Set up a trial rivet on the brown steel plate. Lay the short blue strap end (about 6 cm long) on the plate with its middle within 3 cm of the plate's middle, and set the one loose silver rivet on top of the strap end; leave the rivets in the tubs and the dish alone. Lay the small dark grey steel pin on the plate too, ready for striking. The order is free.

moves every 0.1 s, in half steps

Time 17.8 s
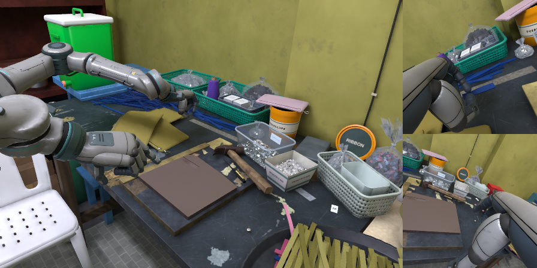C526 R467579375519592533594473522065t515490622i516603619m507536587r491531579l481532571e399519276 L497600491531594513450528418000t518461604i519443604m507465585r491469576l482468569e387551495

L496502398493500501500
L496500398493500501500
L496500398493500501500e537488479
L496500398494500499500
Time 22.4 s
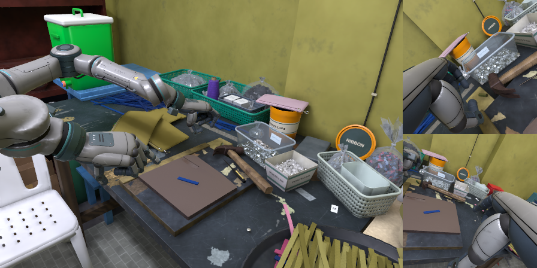C526 R467579375519592533594473522065t515490622i516603619m507536587r491531579l481532571e399520276 L510600465532595508412532465009t518472604i518433605m506464587r491469578l481468570e396552491

L516496541505516491500
L509498521
L503500506501502498500
hold
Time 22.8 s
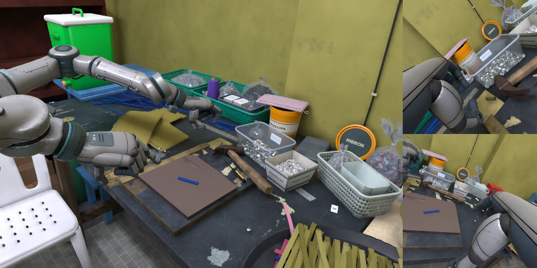C526 R467579375519592533594473522065t515490622i516603619m507536587r491531579l481532571e399519276 L512599469535593508411536471009t518472604i518433605m506464587r491469578l481468570e393553492

hold
L506508501503502506500
L514516503507504513500
L520524504508506518500
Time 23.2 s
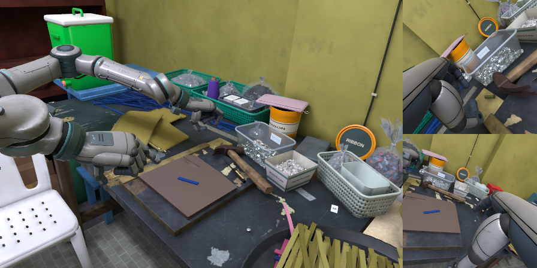C526 R467579375519592533594473522065t515490622i516603619m507536587r491531579l481532571e399519276 L513601469531595510409532473009t518472604i518433605m506464587r491469578l481468570e395552491

L527530505510508524500
L529532505512510527500e550500466
L529532505514510528500
L528532504515508526500
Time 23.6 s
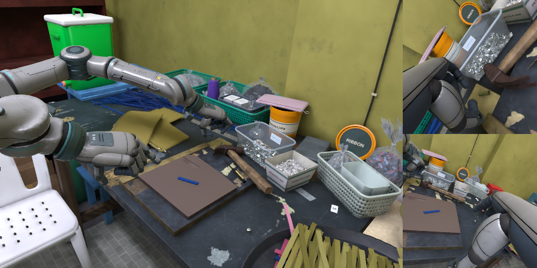C526 R467579375519592533594473522065t515490622i516603619m507536587r491531579l481532571e399520276 L518608471513598517403516481009t518472604i518433605m506464587r491469578l481468570e406552484

L525528504514508524500
L519522503510508519500
L512516502508506515500
L508518502
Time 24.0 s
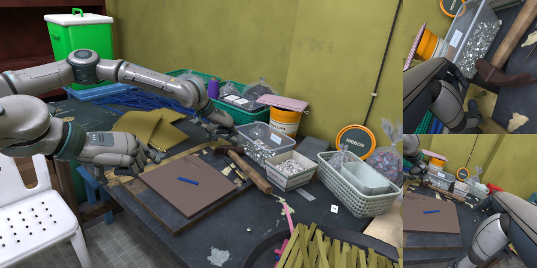C526 R467579375519592533594473522065t515490622i516603619m507536587r491531579l481532571e399519276 L522614472498597525401502488009t518472604i518433605m506464587r491469578l481468570e414553476

L505524503
L504528502
L502524501
L500522500
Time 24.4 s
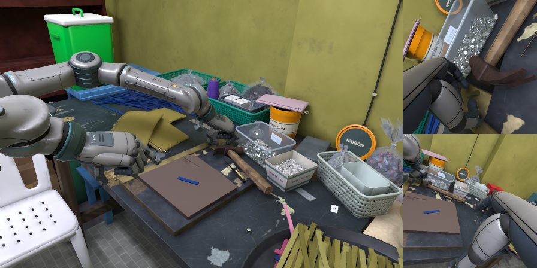C526 R467579375519592533594473522065t515490622i516603619m507536587r491531579l481532571e399520276 L523618472499597526401502488009t517472604i518433605m506464587r491469578l481468570e416555474

L498522499
L499522502
hold
Lt503501501
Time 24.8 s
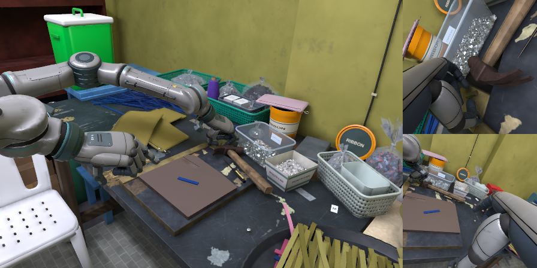C526 R466579374519592533594473522065t515490622i516603619m507536587r491531579l481532571e399519276 L523618471498597525401501488008t515471603i518433605m506464587r491469578l481468570e416555474

hold
Lt504501501
L500518504
L500516504t503496501i500505499
Lt502496501
L501514503i501505499
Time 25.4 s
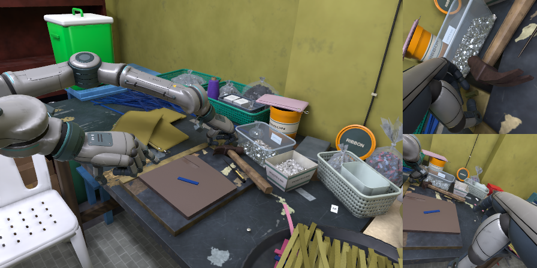C526 R466579375519592533594473522065t515490622i516603619m507536587r491531579l481532571e399520276 L523618471498597525401501488005t516470604i518437605m506464587r491469578l481468570e416555474

Lt502496500i501505500
Li501504499
Lt502496499i501505499
Lt502501500i501505499
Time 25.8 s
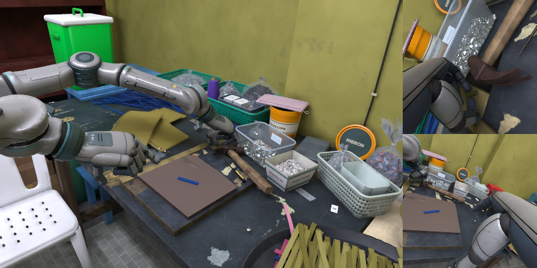C526 R466579375519592533594473522065t515490622i516603619m507536587r491531579l481532571e399520276 L523619471498597525401501488000t516468604i519442604m506464587r491469578l481468570e416555474

hold
Li500504499
L501514503t502496499i500501499m500500499r500500498l501500500
Lt502495499i500502499m500502496r500501496l501501497
